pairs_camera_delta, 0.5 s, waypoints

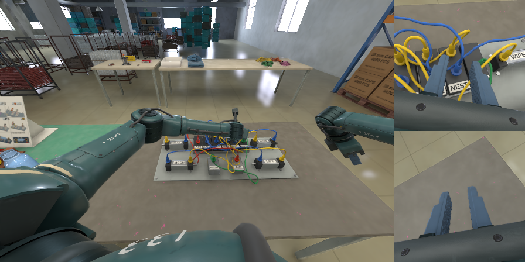R 577 100 485, 67 69 27, -30 60 -74, 24. L 201 3 683, 30 1 95, 92 25 -29, 30. Base. Head 19 39. Camera 586, 0 -78 -63

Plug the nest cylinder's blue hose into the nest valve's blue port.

R: position x=+0 y=+0 z=+0 rotation rx=-0.1 ry=+0.4 rz=-0.6 | L: position x=-84 y=-20 z=-67 rotation rx=+5.7 ry=+10.7 rz=+4.3 grip=+62 | base forward=+0 left=+0 turn_left=+0.0
